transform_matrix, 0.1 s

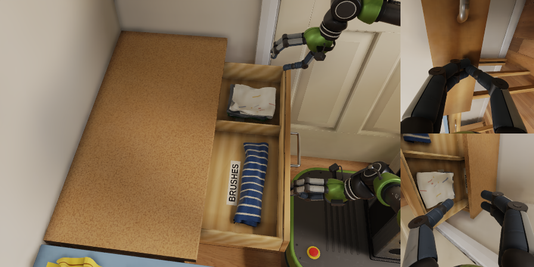R 362 -214 881, 78 10 -62, 62 0 79, 50, tips 0 -34 145, 12 33 147, -12 33 147. L 292 101 673, 98 -1 -21, -21 1 -98, 0, tips 0 6 145, 12 -3 146, -12 -3 146. Base. Camera 463 632 1697, 10 -56 -82, -99 -14 -3
right matrix: -0.074 0.618 0.782 0.362 0.995 -0.002 0.095 -0.214 0.060 0.786 -0.615 0.881; gripper: 0.050; thumb: 0.000 -0.034 0.145; index: 0.012 0.033 0.147; middle: -0.012 0.033 0.147
left matrix: -0.011 -0.206 0.978 0.292 -1.000 0.011 -0.009 0.101 -0.009 -0.978 -0.206 0.673; gripper: 0.000; thumb: 0.000 0.006 0.145; index: 0.012 -0.003 0.146; middle: -0.012 -0.003 0.146
base: 0.000 0.000 0.000

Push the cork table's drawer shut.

left matrix: -0.011 -0.206 0.979 0.301 -1.000 0.011 -0.009 0.101 -0.009 -0.979 -0.206 0.673; thumb: 0.000 0.005 0.144; index: 0.012 -0.002 0.146; middle: -0.012 -0.002 0.146
